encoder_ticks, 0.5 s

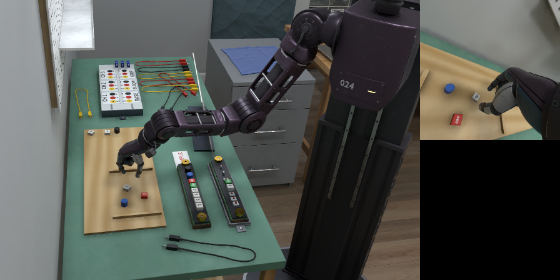R joints 8 21 27 85 -11 -76 47, 404 -501 71, 0 1 -100, 27 -96 -1, 18, tips 13 18 105, 13 61 105, 5 36 62, -8 33 56, -18 32 50. Torso joints 740. Base. Camera 1223 226 896, -73 -42 -54, -54 84 7
2141,2288,2351,3016,1917,1178,2588,18,13,18,105,13,61,105,5,36,62,-8,33,56,-18,32,50,740,0,0,2048

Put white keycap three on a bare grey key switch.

2174,2292,2343,2917,1890,1240,2621,17,13,18,105,12,61,105,5,37,62,-8,33,56,-18,32,50,740,0,0,2048
